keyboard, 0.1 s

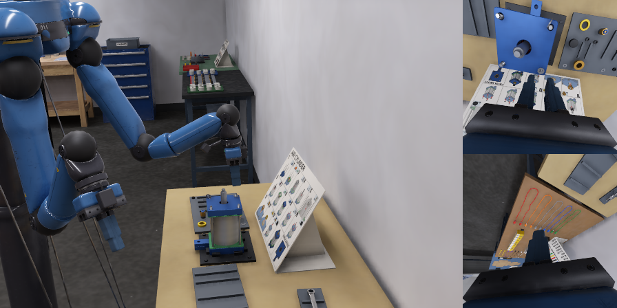R -259 510 929, 36 86 -37, 72 0 70, 0. L -5 615 1534, 8 100 -2, -9 3 100, 22. Base. Camera 843, -1 32 95, 100 3 0

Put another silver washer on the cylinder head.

L> f5 w11
